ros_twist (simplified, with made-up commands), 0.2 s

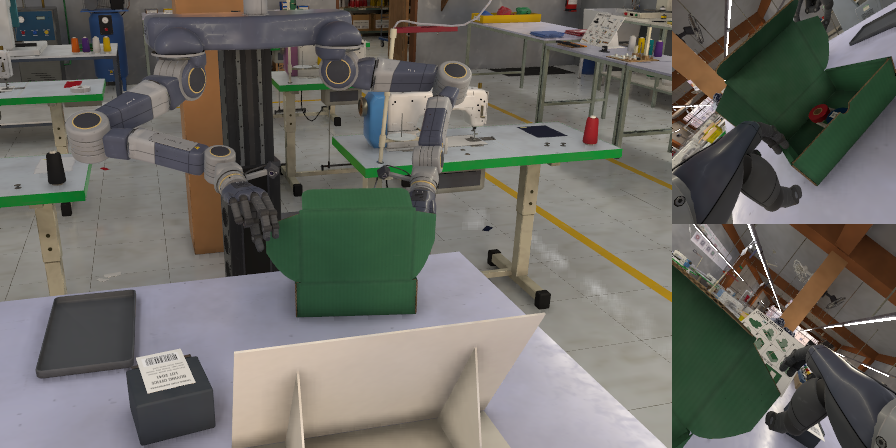R 626 -154 197, 62 6 -79, 78 8 62, 61, tips 15 9 124, 24 85 125, 6 85 125, -10 40 67, -21 39 60. L 529 207 83, 25 -17 -95, -78 55 -30, 55, tips 15 -12 124, 24 -82 125, 7 -82 125, -9 -40 66, -21 -39 60. Base. Camera 1885 -482 732, -87 33 -36, 35 94 0

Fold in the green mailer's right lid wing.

right_twist: {linear: {x: 0.002, y: 0.034, z: 0.003}, angular: {x: 0.01, y: -0.02, z: -0.03}}
right_gripper: {position: 0.061}
right_thumb: {thumb_x: 0.000, thumb_y: 0.000, thumb_z: 0.000}
right_index: {index_x: 0.000, index_y: 0.000, index_z: 0.000}
right_middle: {middle_x: 0.000, middle_y: 0.000, middle_z: 0.000}
right_ring: {ring_x: 0.000, ring_y: 0.000, ring_z: 0.000}
right_little: {little_x: 0.000, little_y: 0.000, little_z: 0.000}
left_twist: {linear: {x: 0.000, y: 0.000, z: 0.000}, angular: {x: 0.00, y: 0.00, z: 0.00}}
left_gripper: {position: 0.058}
left_thumb: {thumb_x: 0.000, thumb_y: 0.000, thumb_z: 0.000}
left_index: {index_x: 0.000, index_y: 0.000, index_z: 0.000}
left_middle: {middle_x: 0.000, middle_y: 0.000, middle_z: 0.000}
left_ring: {ring_x: 0.000, ring_y: 0.000, ring_z: 0.000}
left_little: {little_x: 0.000, little_y: 0.000, little_z: 0.000}
cmd_vel: {linear: {x: 0.000, y: 0.000}, angular: {z: 0.00}}
